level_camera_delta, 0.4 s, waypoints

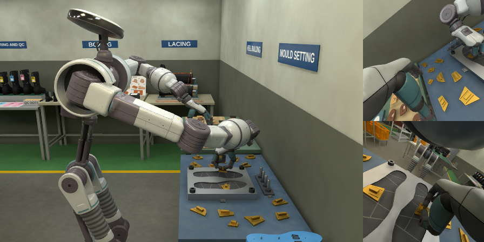R 212 672 1499, -7 100 0, -99 -7 11, 0, tips 24 44 133, 27 71 135, 9 56 78. L 99 520 1790, 0 100 1, -100 0 0, 119, tips 21 14 152, 30 -130 154, 6 -130 154. Base. Camera 1547, 0 26 97, 100 1 0

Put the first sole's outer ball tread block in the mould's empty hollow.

R500507501500500500502t501507496i501491495m500500500 L500500500 B500500500
